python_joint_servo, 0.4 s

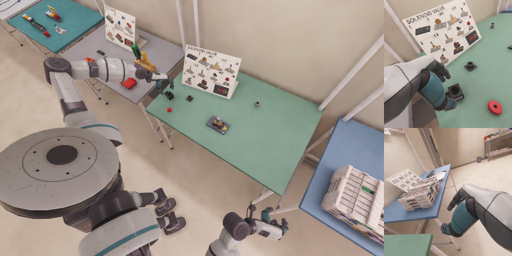R joints 8 46 -4 134 -4 -81 123, 597 -401 1001, 74 19 -64, 24 -97 0, 28, tips 21 25 153, 22 91 155, 9 54 93. L joints 71 100 -86 102 102 -20 7, 504 657 931, 4 -25 -97, -98 -18 0, 66, tips 21 -15 153, 33 -101 155, 9 -101 155. Torso joints 525. Base. Camera 298 -295 1996, 17 46 -87, 87 -49 -9
right.servo_j([0.147, 0.800, -0.077, 2.336, -0.069, -1.409, 2.147])
right.gripper.move(0.028)
right.move_thumb(0.021, 0.025, 0.153)
right.move_index(0.022, 0.091, 0.155)
right.move_middle(0.009, 0.054, 0.093)
left.servo_j([1.242, 1.751, -1.500, 1.778, 1.785, -0.353, 0.118])
left.gripper.move(0.066)
left.move_thumb(0.021, -0.015, 0.153)
left.move_index(0.033, -0.101, 0.155)
left.move_middle(0.009, -0.101, 0.155)
torso.move(0.525)
base.move(0.000, 0.000, 0.000)

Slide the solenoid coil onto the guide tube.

right.move_thumb(0.021, 0.024, 0.153)
right.move_index(0.021, 0.091, 0.155)
left.servo_j([1.189, 1.698, -1.528, 1.758, 1.714, -0.267, 0.180])
left.move_thumb(0.022, -0.014, 0.153)
